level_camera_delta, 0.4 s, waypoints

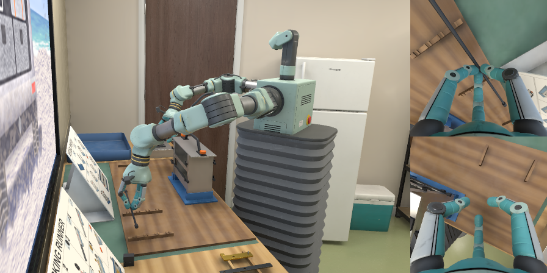R -183 428 1709, -26 87 -43, -20 38 90, 38, tips 0 -27 146, 23 14 146, -24 14 146. L -225 521 1117, -16 98 -5, -94 -17 -31, 2, tips 0 12 146, 6 -5 146, -6 -5 146. Base. Camera 611, 1 23 97, 100 -4 0

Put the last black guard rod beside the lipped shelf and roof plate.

R500500500500500500501t500501500i500500500m500501500 L540407589516500453498t500491496i488508492m511508493 B500500500
